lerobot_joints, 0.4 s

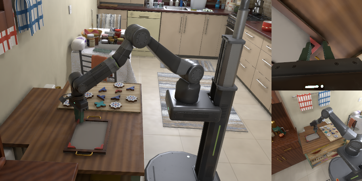R joints -26 64 56 0 60 -19, 677 228 29, 0 0 -100, 71 -70 0, 31. Torso joints 481. Base. Camera 425 1395 787, -3 -90 -44, -100 1 5
{"j1.pos": -26.0, "j2.pos": 63.9, "j3.pos": 55.6, "j4.pos": -0.2, "j5.pos": 60.4, "j6.pos": -19.2, "grip.pos": 28, "t1.pos": 480.7, "forward.pos": 0.0, "left.pos": 0.0, "turn_left.pos": 0.0}

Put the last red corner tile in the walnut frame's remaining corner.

{"j1.pos": -25.9, "j2.pos": 62.1, "j3.pos": 56.2, "j4.pos": -0.2, "j5.pos": 61.7, "j6.pos": -19.4, "grip.pos": 28, "t1.pos": 480.7, "forward.pos": 0.0, "left.pos": 0.0, "turn_left.pos": 0.0}
